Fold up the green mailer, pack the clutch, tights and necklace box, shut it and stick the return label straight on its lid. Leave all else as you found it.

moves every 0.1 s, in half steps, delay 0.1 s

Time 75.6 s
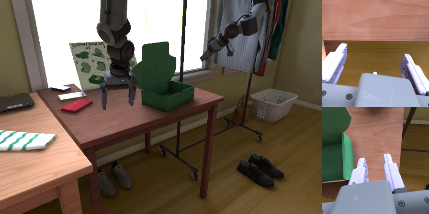C522 R565552565446575539559500581030e646477591 L463576441487598516589504545094e483449381

R553460523499496498500e543428526 L466524397482538489500
R552460521499496498500e525428534 L464522398483536491500
R548464518499496498500 L465520405482534492500
R530478512499498498500 L480514442488522495500
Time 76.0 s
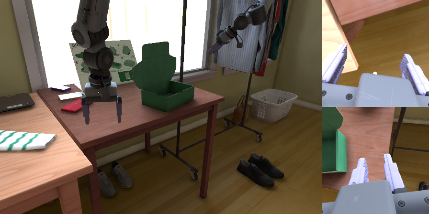C522 R576543570446576536556500583030e655462598 L456581418497600505599502517094e481448382

L494506482
hold
hold
L501500502500500500500
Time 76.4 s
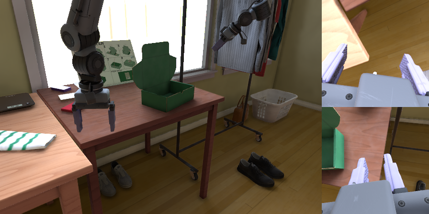C522 R580540571446576535555500584030e655456601 L453583410500600500600500507094e481449383

hold
B503499496
B513498485
B528496470
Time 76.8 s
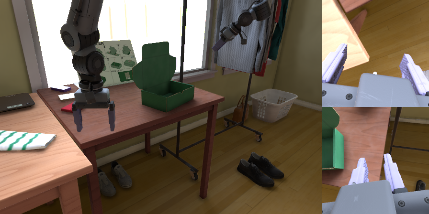C522 R580540572447577536556500583030e655457601 L452583412500600500600500506094e480449383

L492498507 B541494455
B551492444
B556490437
B558490435
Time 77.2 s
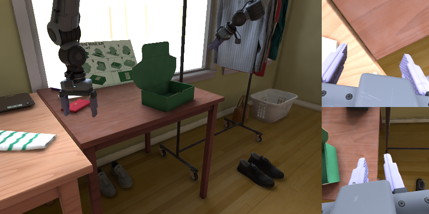C522 R577540583452576543567500574030e656457601 L427583443500600500600500491094e455449407

B556490437
B550492444
B539493455
B527496469
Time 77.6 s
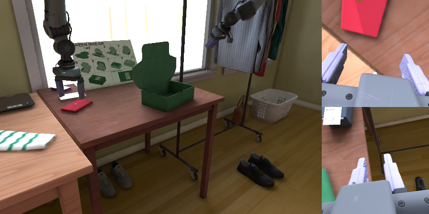C522 R576540598461576552580500561030e657457600 L403583488500600500596500473094e423449448

B513498485
hold
hold
hold
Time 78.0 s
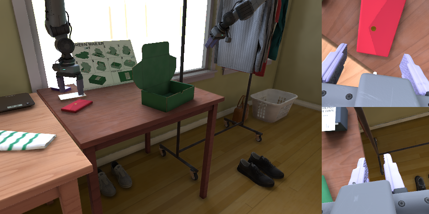C522 R577540600463577553582500557030e658457600 L400583498500600500595500469094e415449462

hold
hold
hold
L505528513
L510556524
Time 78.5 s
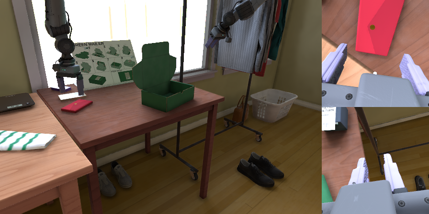C522 R577540600463576553582500557030e658457600 L400583498500600500595500469094e416449462

L513562527
L506552518
L501542509
L502536503
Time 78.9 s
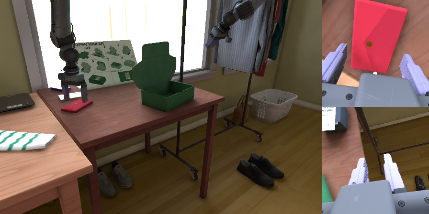C522 R577540600463576553582500557030e658457600 L401595502500600500595500469094e419461466

L500532500
L500528500
L500518500
hold
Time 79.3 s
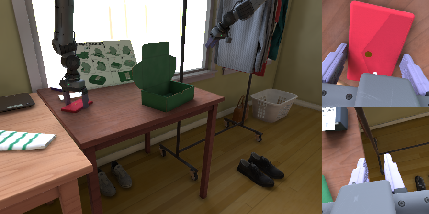C522 R577540600463576553582500557030e658457600 L402602503500600500595500469094e421468470

hold
hold
hold
hold
L500500500500502500493
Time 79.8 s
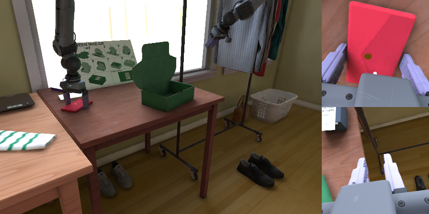C522 R577540600463576553582500557030e658457600 L402603503500600500595500469094e422469470

hold
L500500500500500500500
hold
L500500500500500500493
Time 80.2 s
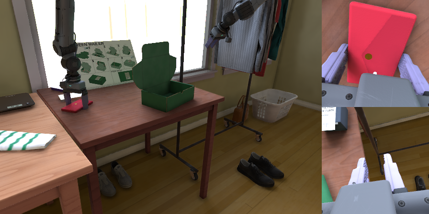C522 R577540600463576553582500557030e658457600 L402603503500600500595500469087e422468470

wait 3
L500500500500500500493
hold
hold
L500474500
L500446500
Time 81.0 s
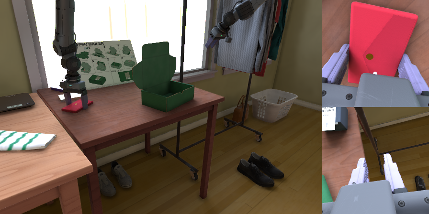C522 R577540600463576553582500557030e658457600 L402603503500600500595500469084e422468470

L497422499
L502410499
L513406495
L530412487500504500500
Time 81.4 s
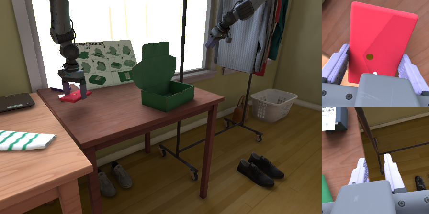C522 R577540600463576553582500557030e658457600 L402587503500600500595500469084e417455464

L556432477500508500500
L579456468502512499500
L592478460503512501500
L598492457501514502500
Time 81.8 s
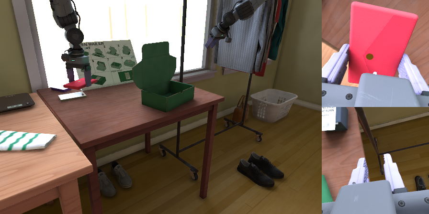C522 R577540600463576553582500557030e658457600 L413572498499600500593501464084e414437459

L599496459501514502500
L599496459501514502500
L598498457501514502500
L598498457501514502500
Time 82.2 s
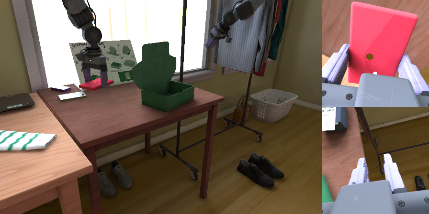C522 R577540600463576553582500557030e658457600 L435570489498600501589503454084e415434456

L599498459501512502500
L599496463501512502500
L601496471501514502500
L603498482501512502500
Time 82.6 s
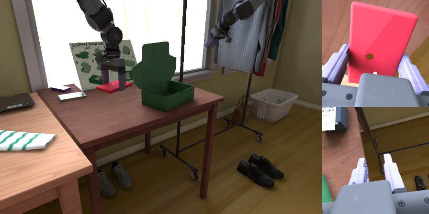C522 R577540600463576553582500557030e658457600 L456570480497600502584504445084e418438453

L603502505501510502500
L598502526500510500500
L589502550500506500500e552576490
L578504570
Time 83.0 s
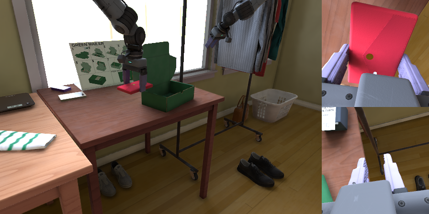C522 R577540600463576553582500557030e658457600 L479570480496600503579505438084e428451448

L571506581
L565506585500502500500
L562506587
L560506588
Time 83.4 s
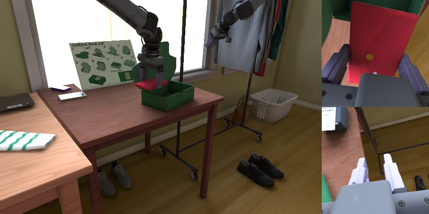C522 R577540600463576553582500557030e658457600 L495571497496600503578505437084e441469448

L562506587
L561508585
L556520581
L547532570
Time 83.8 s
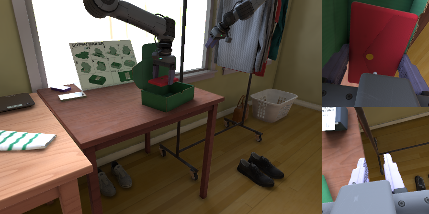C522 R577540600463576553582500557030e658457600 L509572516496600503578505437084e456488459

L531542545
L515550521
L505556504
L500556500
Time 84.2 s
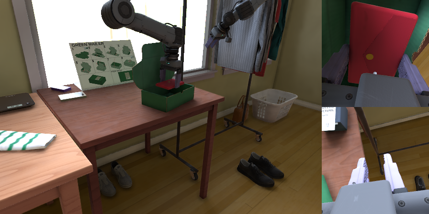C522 R577540600463576553582500557030e658457600 L516582527496600503578505437084e467495465

L497556499
L498556501
L500556500
L500552500
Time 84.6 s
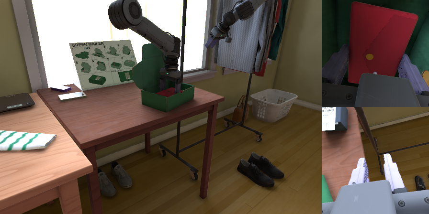C522 R577540600463576553582500557030e658457600 L516594527496600503578505437084e473495464

L499532498
hold
hold
hold
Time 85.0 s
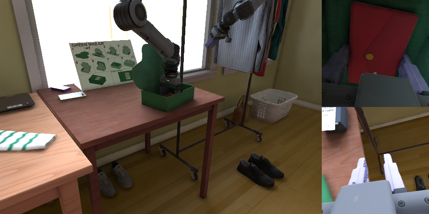C522 R577540600463576553582500557030e658457600 L516602527496600503578505437084e477496465

hold
L498500501500500500510
hold
L500500500
hold
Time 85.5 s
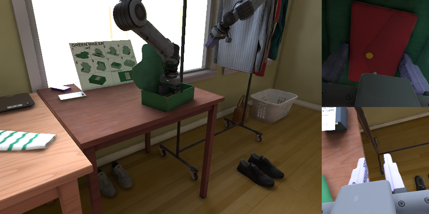C522 R577540600463576553582500557030e658457600 L516602527496600503578505437094e477496465

hold
hold
L500462500
L500424500
L499410498
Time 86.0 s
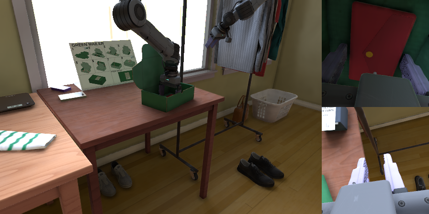C522 R577540600463576553582500557030e658457600 L516598527496600503578505437094e475496464

L499412498
L491418484
L478426466
L459450441
